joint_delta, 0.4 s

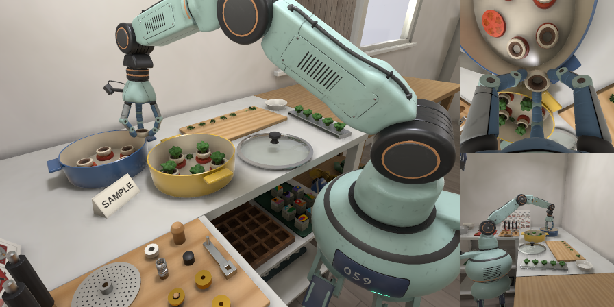R joints 86 46 58 20 72 89, 74 -652 103, 14 -5 -99, -99 1 -14, 38, tips 0 -27 146, 23 13 146, -24 14 146. Torso joints 154. Base. Camera 481 -28 395, -71 -52 -48, -57 82 -4

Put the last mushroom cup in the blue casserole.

R427578326503557641485t500504499i492496497m507496497 B500500500
